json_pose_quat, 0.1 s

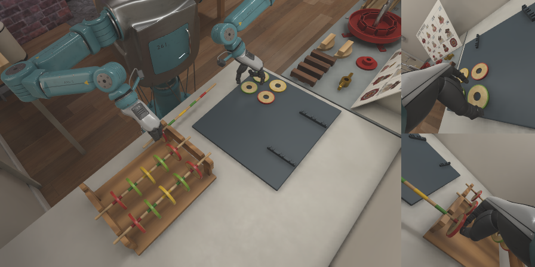R 530 -304 106, 0 0 -100, 99 12 0, 0, tips 15 36 124, 17 54 125, 6 45 66. L 518 128 47, 1 0 -100, -73 -69 -1, 48, tips 15 -4 125, 15 -90 126, 7 -43 74. Base. Camera 979 -421 742, -47 30 -83, 62 78 -7
{"right": {"position": [0.530, -0.304, 0.106], "rotation": [0.001, 0.664, 0.748, -0.001], "gripper": 0.000, "thumb": [0.015, 0.036, 0.124], "index": [0.017, 0.054, 0.125], "middle": [0.006, 0.045, 0.066]}, "left": {"position": [0.518, 0.128, 0.047], "rotation": [0.002, -0.918, 0.396, -0.002], "gripper": 0.048, "thumb": [0.015, -0.004, 0.125], "index": [0.015, -0.090, 0.126], "middle": [0.007, -0.043, 0.074]}, "base": [0.000, 0.000, 0.000]}

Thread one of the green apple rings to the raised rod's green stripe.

{"right": {"position": [0.527, -0.285, 0.106], "rotation": [-0.001, 0.663, 0.748, 0.000], "thumb": [0.016, 0.040, 0.123], "index": [0.017, 0.050, 0.124]}, "left": {"thumb": [0.015, -0.003, 0.125], "middle": [0.007, -0.044, 0.074]}}
